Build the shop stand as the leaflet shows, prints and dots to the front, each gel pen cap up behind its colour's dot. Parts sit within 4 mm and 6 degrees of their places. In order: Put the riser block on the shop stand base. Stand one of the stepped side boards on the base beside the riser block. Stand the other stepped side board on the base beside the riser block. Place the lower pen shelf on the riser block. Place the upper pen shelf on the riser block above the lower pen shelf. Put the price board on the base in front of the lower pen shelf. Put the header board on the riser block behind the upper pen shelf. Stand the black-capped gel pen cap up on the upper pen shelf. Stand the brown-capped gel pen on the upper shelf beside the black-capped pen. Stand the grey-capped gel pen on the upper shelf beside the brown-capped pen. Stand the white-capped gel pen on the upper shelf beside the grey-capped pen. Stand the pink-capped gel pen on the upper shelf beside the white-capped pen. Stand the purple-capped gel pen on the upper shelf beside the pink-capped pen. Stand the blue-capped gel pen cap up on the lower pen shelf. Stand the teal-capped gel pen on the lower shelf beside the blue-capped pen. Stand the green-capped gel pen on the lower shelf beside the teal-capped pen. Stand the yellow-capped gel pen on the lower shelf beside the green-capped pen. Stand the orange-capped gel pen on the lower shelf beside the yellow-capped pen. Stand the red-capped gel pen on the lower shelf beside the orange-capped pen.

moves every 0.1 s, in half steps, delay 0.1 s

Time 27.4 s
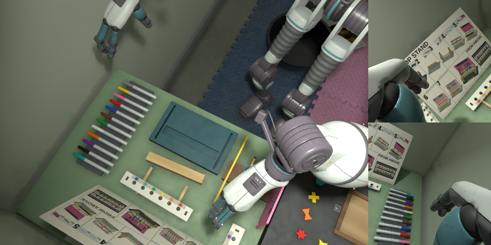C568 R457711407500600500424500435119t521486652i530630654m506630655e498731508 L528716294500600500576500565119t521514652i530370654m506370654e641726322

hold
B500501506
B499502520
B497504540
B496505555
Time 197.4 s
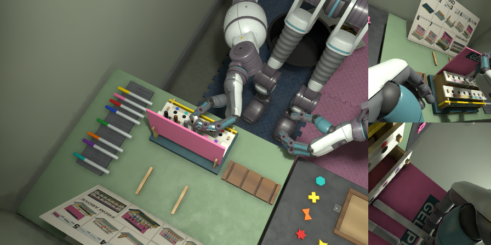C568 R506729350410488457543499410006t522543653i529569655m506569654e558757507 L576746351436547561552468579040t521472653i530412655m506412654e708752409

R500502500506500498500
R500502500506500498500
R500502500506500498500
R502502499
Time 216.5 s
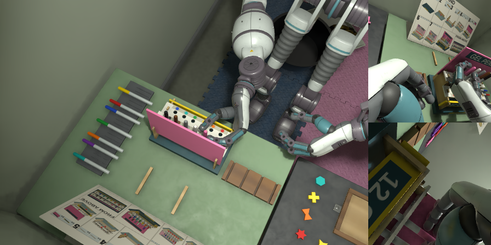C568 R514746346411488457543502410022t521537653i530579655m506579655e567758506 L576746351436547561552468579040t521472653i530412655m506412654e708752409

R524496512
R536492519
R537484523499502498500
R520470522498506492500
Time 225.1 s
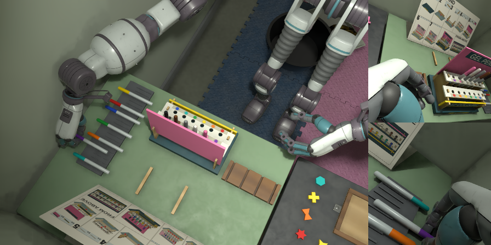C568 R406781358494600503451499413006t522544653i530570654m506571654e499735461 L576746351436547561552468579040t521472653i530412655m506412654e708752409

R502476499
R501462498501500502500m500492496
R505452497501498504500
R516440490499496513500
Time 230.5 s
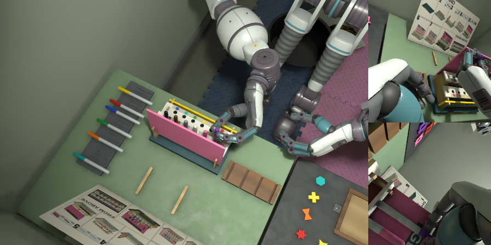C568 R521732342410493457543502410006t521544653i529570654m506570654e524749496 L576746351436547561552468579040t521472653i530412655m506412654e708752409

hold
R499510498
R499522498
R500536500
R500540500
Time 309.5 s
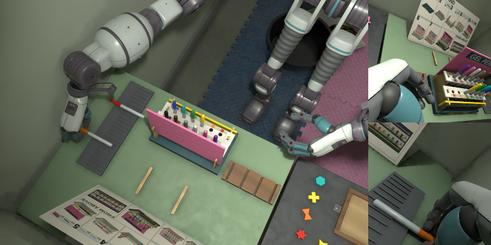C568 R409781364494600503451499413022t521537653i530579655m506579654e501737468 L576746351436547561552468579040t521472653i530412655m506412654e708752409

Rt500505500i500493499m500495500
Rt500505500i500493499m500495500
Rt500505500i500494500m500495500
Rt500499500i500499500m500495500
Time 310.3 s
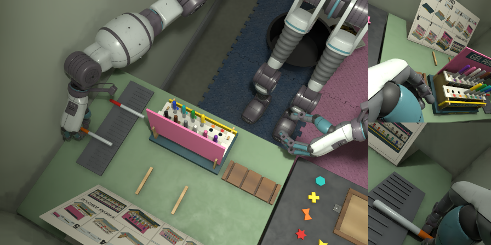C568 R410781364494600503450499413009t521541654i530570655m505571655e501737468 L576746351436547561552468579040t521472653i530412655m506412654e708752409

R500494500m501492497
R500484500
R500468500t503523492i500483493
R502456499501498502500
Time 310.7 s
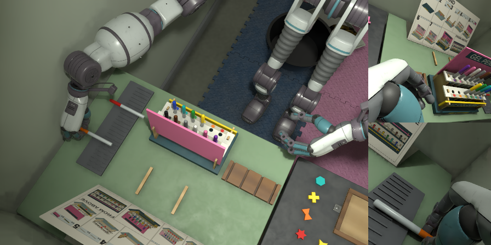C568 R410779364494600503450499413006t521544653i529570655m506571655e501737468 L576746351436547561552468579040t521472653i530412655m506412654e708752409

R506444500500498506500
R513434501499496511500e501502512
R519420501498494515500
R525404500495494520500
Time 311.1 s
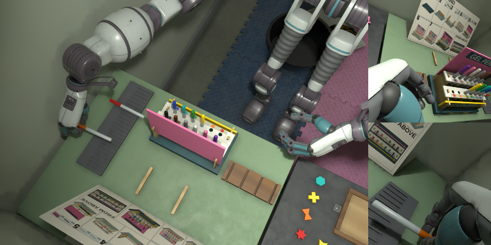C568 R411769364489599502452497412006t521544653i531570655m506571655e500737470 L576746351436547561552468579040t521472653i530412655m506412654e708752409

R527394501495492522500
R530392502496492524500
R532392502497492526500
R539394500495490526500
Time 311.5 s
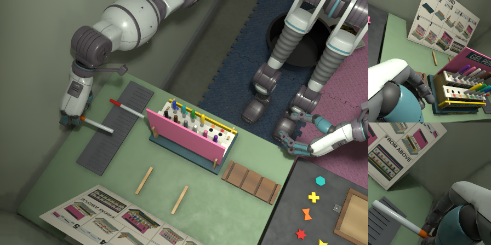C568 R414751364476597499457489411006t521544653i531570655m506571655e500737476 L576746351436547561552468579040t521472653i530412655m506412654e708752409

R551400497497488528500e501500520
R561406496498488532500
R573414493499488533500
R583422492501486535500
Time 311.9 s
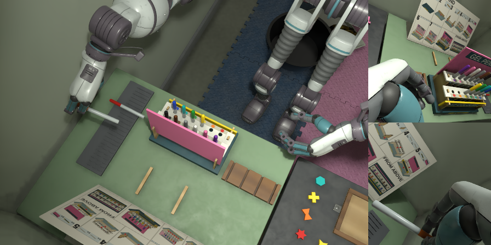C568 R424727364455589493468477408006t521544653i531570655m506571655e500737481 L576746351436547561552468579040t521472653i530412655m506412654e708752409

R591434492502486537500
R595442491502486537500
R599454490503486536500
R600458488503484536500
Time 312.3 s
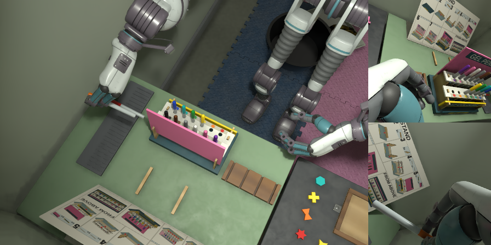C568 R441712362434575489483471406006t521544653i531570655m506571655e502738486 L576746351436547561552468579040t521472653i530412655m506412654e708752409

R602466487503484536500
R605472489503486536500
R607476488505486536500
R605480489505486536500
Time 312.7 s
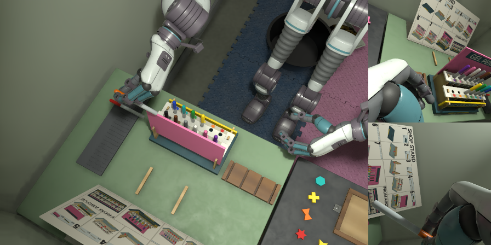C568 R458704360421559484499471404006t521544653i531570655m506571655e506740489 L576746351436547561552468579040t521472653i530412655m506412654e708752409

R603488491503484536500
R603496491503484536500
R602506494503484536500
R600516496505486536500
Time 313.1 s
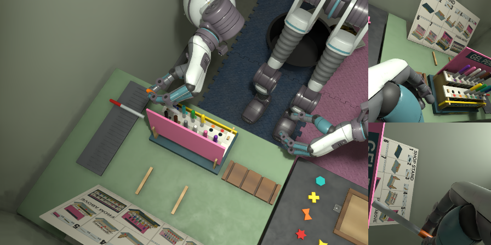C568 R481699357409534476517477404006t521544653i531570655m506571655e511743491 L576746351436547561552468579040t521472653i530412655m506412654e708752409

R599536499505486536500
R595552500505484536500
R586574504504484532500
R572586508503486528500
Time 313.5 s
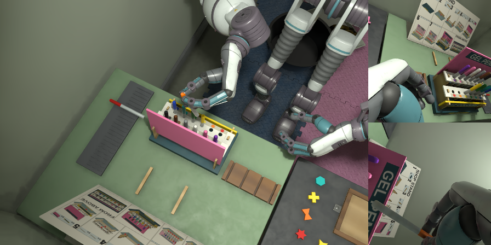C568 R499703356406515468529486406006t521544653i531570655m506571655e520747498 L576746351436547561552468579040t521472653i530412655m506412654e708752409

R562590508504488524500t504523492m500491496e547506562
R553584506504490522500e539502552
R540568504504492515500
R528556503503494512500
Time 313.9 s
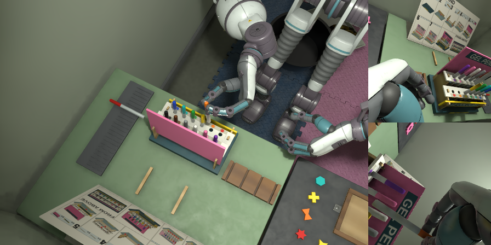C568 R515721357409496460541496409006t522544653i531570655m506571655e530749510 L576746351436547561552468579040t521472653i530412655m506412654e708752409

R515546502
R511542503501498504500
R504532501
R502526501
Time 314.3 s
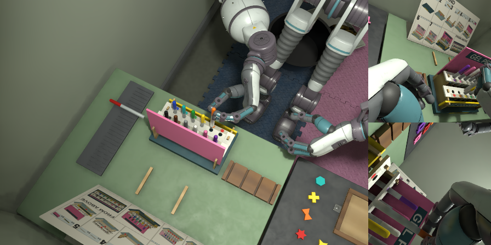C568 R520730357410492457543500410006t522544653i531570655m506571655e535749514 L576746351436547561552468579040t521472653i530412655m506412654e708752409

R500514500
hold
hold
hold
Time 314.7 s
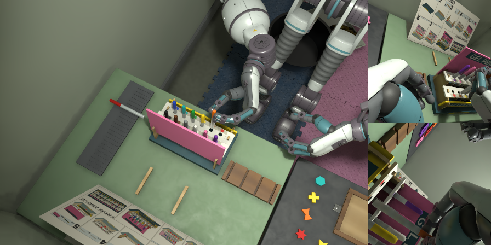C568 R520734357410492457543500410006t522544653i531570655m506571655e537749515 L576746351436547561552468579040t521472653i530412655m506412654e708752409

R499502498497500503500
R499504498493500504500
R500508500495500503500
R500508500497500503500
R500510500
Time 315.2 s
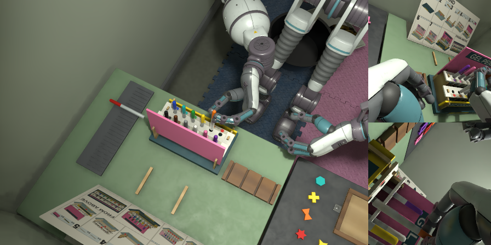C568 R520734357410489457543498410006t522544653i531570655m506571655e539750516 L576746351436547561552468579040t521472653i530412655m506412654e708752409

R498510501
R498510501
R500510500e498498501
R500510500
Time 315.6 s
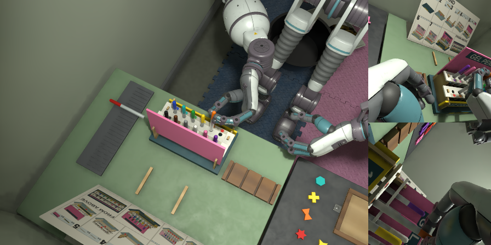C568 R520736357411488457543498410006t522544653i531570655m506571655e540750516 L576746351436547561552468579040t521472653i530412655m506412654e708752409

R500508500
hold
hold
hold
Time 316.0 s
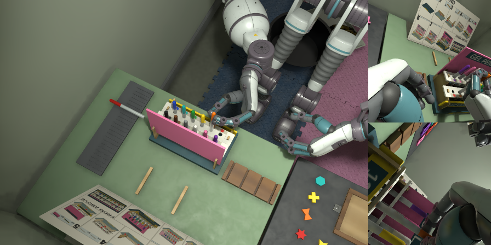C568 R520738357411488457543498410006t522544653i531570655m506571655e540750516 L576746351436547561552468579040t521472653i530412655m506412654e708752409

R500510500498502501500
R500524500
R500538500
R500542500
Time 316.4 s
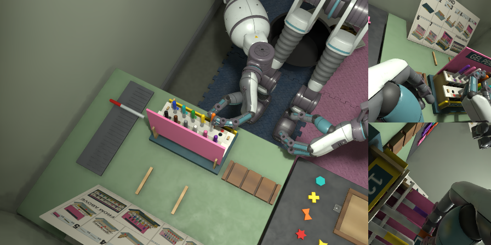C568 R520741357410487458543498410006t522544653i531570655m506571655e542750516 L576746351436547561552468579040t521472653i530412655m506412654e708752409

R500544500
R500540500e498500501
R500532500
R500522500
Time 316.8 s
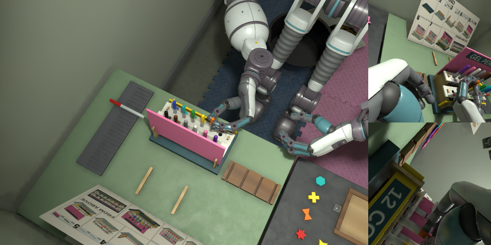C568 R520748357410487458543497410006t522544653i531570655m506571655e543751517 L576746351436547561552468579040t521472653i530412655m506412654e708752409

R500512500
hold
hold
Rt503518494i499488495m500494496
Rt501506499i500496499m500498499
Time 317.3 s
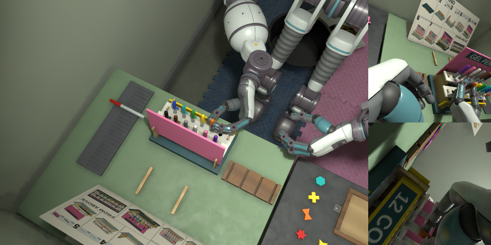C568 R520751357410487458543498410006t522544653i531570655m506571655e543750517 L576746351436547561552468579040t521472653i530412655m506412654e708752409

Rt500499500i500501500m500501500
hold
Rt500500499m500501500
Rt500500499i500501500m500501500
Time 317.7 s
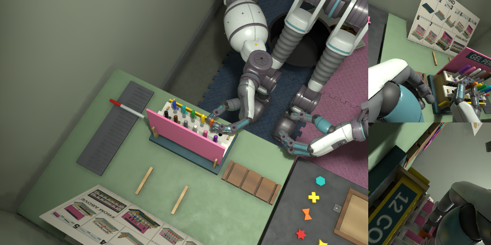C568 R520751357410487458543498410010t522542654i531571655m506572655e543750517 L576746351436547561552468579040t521472653i530412655m506412654e708752409

Rt500498500i500503500m500503500
Rt500494500i500508499m500506500
Rt500494500m500506500
R502500501t500497500i499504500
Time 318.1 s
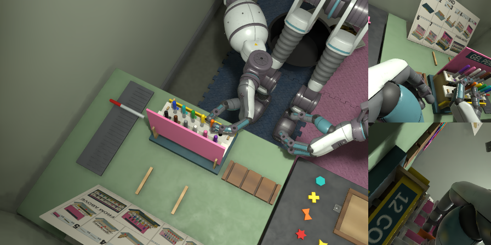C568 R520751357410487458543498410016t522539653i531575655m506576655e543750517 L576746351436547561552468579040t521472653i530412655m506412654e708752409

R512500505
R523498510t500501500
R533494516499500498500
R536488519499502496500
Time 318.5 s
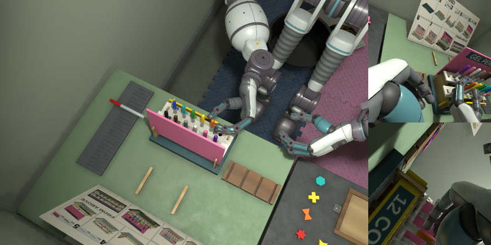C568 R521751357410487458543498410023t521536653i530579655m506579655e544750518 L576746351436547561552468579040t521472653i530412655m506412654e708752409

R520476511498504492500
R497464503496508486500
R474450495496510478500
R464440489495512472500
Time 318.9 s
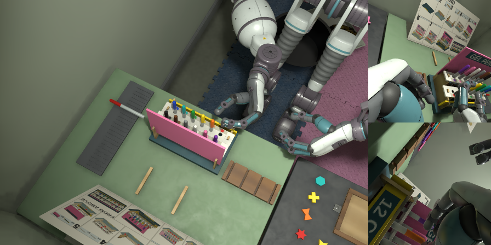C568 R526747360409491460540494409022t522537653i530579655m506579655e549751519 L576746351436547561552468579040t521472653i530412655m506412654e708752409

R455428485492514469500e501516456
R451422486491516465500e495518443
R446418485492518463500e490518432
R448420485492518463500e492518422
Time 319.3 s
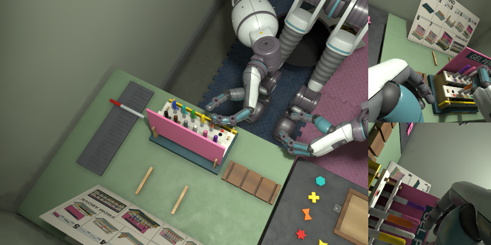C568 R517734358405509469529482406022t522537653i530579655m506579655e550754511 L576746351436547561552468579040t521472653i530412655m506412654e708752409

R448418485492518463500e489518412
R447420487492516463500e489518404
R444420486492516463500e488514393
R443424486492516463500e486508386
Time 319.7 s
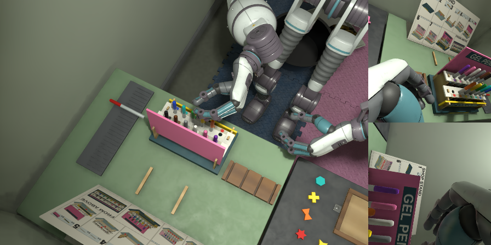C568 R508721356407530478513472405022t522537653i530579655m506579655e547758494 L576746351436547561552468579040t521472653i530412655m506412654e708752409

R441428487492516463500e483500382
R439438489494516462500e454488390
R435448490494514462500e431476403
R430458492494512462500e438474413
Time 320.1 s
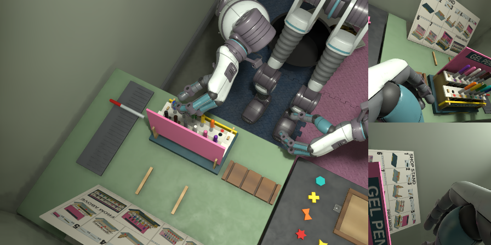C568 R495706354418555486493465406022t521537653i530579655m506579655e542758472 L576746351436547561552468579040t521472653i530412655m506412654e708752409

R423474491496510460500e459478424
R422490494496508460500e455474446
R420520494498504463500e439474489
R418548501499500465500e447482518
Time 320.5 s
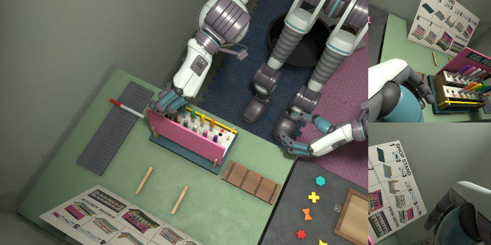C568 R481701353435575489477466409022t521537653i530579655m506579655e530752457 L576746351436547561552468579040t521472653i530412655m506412654e707752409

R419570505498496469500
R425586507497492474500
R435598513498492476500
R443602517496494476500
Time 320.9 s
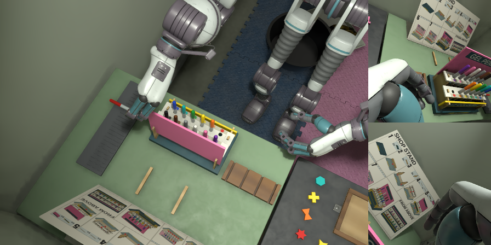C568 R465714353453588487472472408022t521537653i530579655m506579655e523750462 L576746351436547561552468579040t521472653i530412655m506412654e708752409

R453606525491496475500
R462608535486498477500e542520563
R479606547482502478500e564526570
R494604553478506479500e579526572
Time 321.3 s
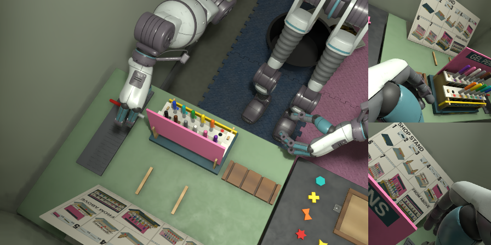C568 R456736358470593481470472409022t521537653i530579655m506579655e527753474 L576746351436547561552468579040t521472653i530412655m506412654e708752409

R507600556475510478500e585524571
R512596555475510478500e585520562
R513582540482510478500
R511566524486508479500
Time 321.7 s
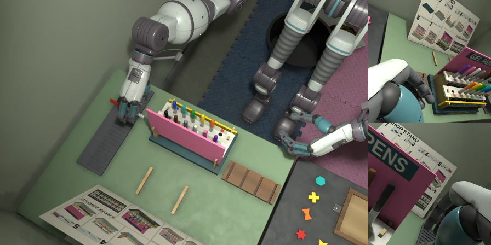C568 R457756368483593467460463416022t521537653i530579655m506579655e543758487 L576746351436547561552468579040t521472653i530412655m506412654e708752409

R511556510490506478500e514500523
R511550503494506477500e494494531
R510540499496504478500e491494521
R506528498496504485500e497498505
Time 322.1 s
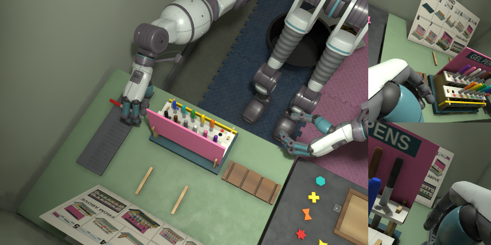C568 R460768371496592460450464421022t521537653i530579655m506579655e548758493 L576746351436547561552468579040t521472653i530412655m506412654e708752409

R503516497497502490500e503502497
R503506497
hold
hold
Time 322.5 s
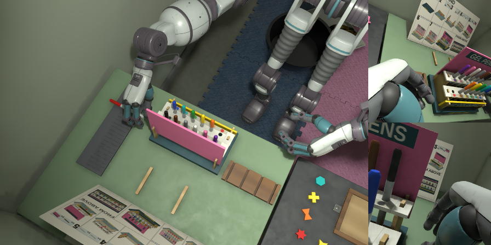C568 R461772370503591459446466423022t521537653i530579655m506579655e548758493 L576746351436547561552468579040t521472653i530412655m506412654e708752409

hold
R500512500
R501524498
R500528500
R495520503
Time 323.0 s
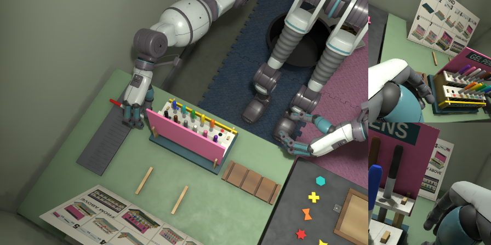C568 R461774370503591459446467423022t521537653i530579655m506579655e549758494 L576746351436547561552468579040t521472653i530412655m506412654e708752409

R482512511
R469506516
R464500520
R464500520
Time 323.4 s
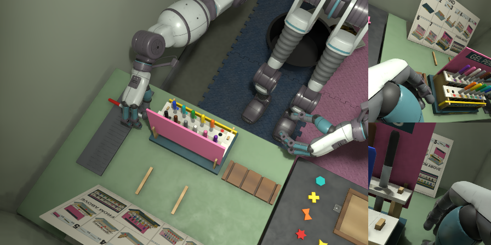C568 R459777371503591459446467423022t521537653i530579655m506579655e547757495 L576746351436547561552468579040t521472653i530412655m506412654e708752409

R468500519
R473498515
R482496509
R489492505e493498498
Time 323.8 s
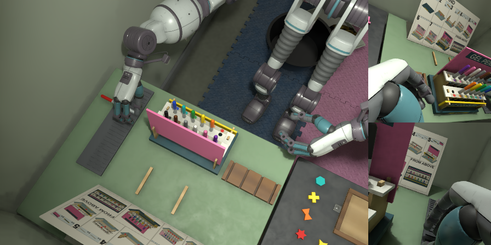C568 R452777376503591459446466423022t521537653i530579655m506579655e542756498 L576746351436547561552468579040t521472653i530412655m506412654e708752409

R491482505502498501500e491498496
R486472510505498503500
R474476517511500503500
R462490527519500503500
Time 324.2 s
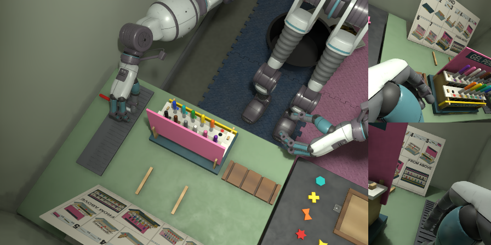C568 R449774377502592460447467422022t521537653i530579655m506579655e540755497 L576746351436547561552468579040t521472653i530412655m506412654e708752409

R447500535528498505500
R440504541535498507500
R437506544537498509500
R439508543536498509500
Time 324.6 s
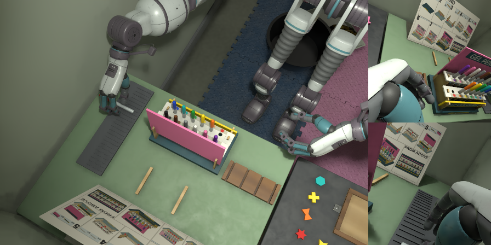C568 R440773384499597477449480417022t521537653i530579655m506579655e528751499 L576746351436547561552468579040t521472653i530412655m506412654e708752409

R446508537531498508500e444472498
R458512530526498505500e457480495
R472518520518498504500e474488495
R485526512511498501500
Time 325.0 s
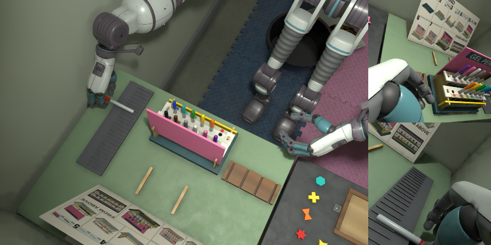C568 R429775393494600499451496413022t521537653i530579655m506579655e517745500 L576746351436547561552468579040t521472653i530412655m506412654e708752409

R491526505
R496522501
R500516500
hold
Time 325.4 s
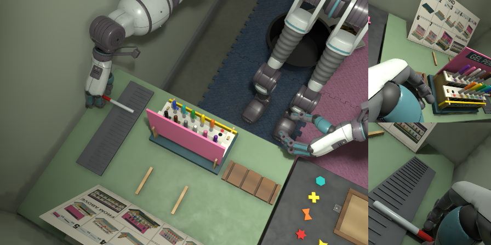C568 R426780395494600503451500413022t521537653i530579655m506579655e515744499 L576746351436547561552468579040t521472653i530412655m506412654e708752409

hold
hold
R500498500501502502500t500503500i500496500m500496500
R502496499t500504500i500495500m500495500
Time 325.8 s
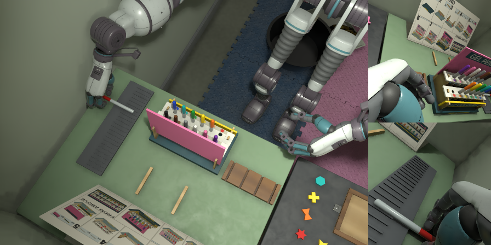C568 R426781395494600503451500413022t521537653i530579655m506579655e516745499 L576746351436547561552468579040t521472653i530412655m506412654e708752409

Rt500504500i500494500m500495500
Rt500504500i500494500m500495500
Rt500504500i500494500m500495500
Rt500504500m500494500
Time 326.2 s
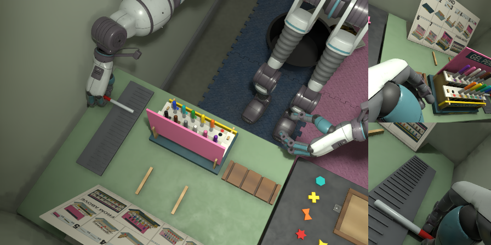C568 R427781395493600504451500413010t522542653i530572655m506572655e516745499 L576746351436547561552468579040t521472653i530412655m506412654e708752409

Rt500499500i500500499m500494500
Rt500506498i500495498m500498499
Rt501515495i500489496m500498497
R500496500t502524492i499484495m501496497
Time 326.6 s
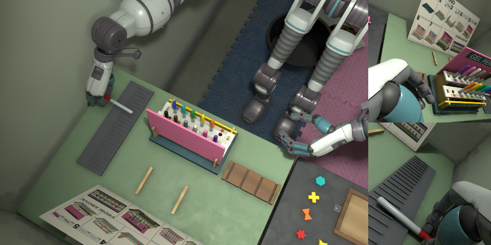C568 R427781395493600504451500413008t522541653i530570655m506569655e516745499 L576746351436547561552468579040t521472653i530412655m506412654e708752409

R502474501t502525491i499484494m501493496
R509450502499498504500
R524442506499496513500t503523492
R542454511501492518500
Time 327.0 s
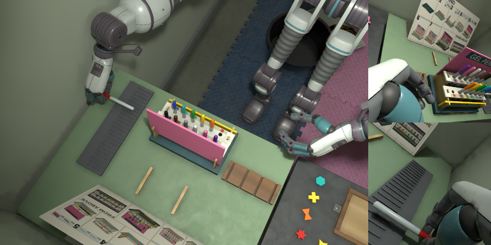C568 R427774395491600503451498413006t521543653i529569655m506570654e515744500 L576746351436547561552468579040t521472653i530412655m506412654e708752409

R562462517500490525500m500493497
R572462520500488531500
R580460522501486535500
R584458521502486537500e569506564
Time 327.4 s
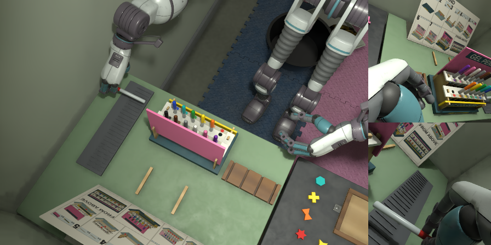C568 R437767398475597502457491410006t521543653i529569655m506570654e523745511 L576746351436547561552468579040t521472653i530412655m506412654e708752409

R590456518502484537500e573506557
R594458512502484537500e574506553
R601456500503486534500
R605456489502488532500
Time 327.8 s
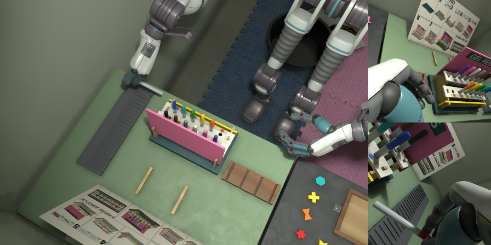C568 R456756402448585499472482406006t521543653i529569655m506569654e537746523 L576746351436547561552468579040t521472653i530412655m506412654e708752409

R605456474501488529500
R603460466503490526500
R600464457504490524500
R596466450504490524500
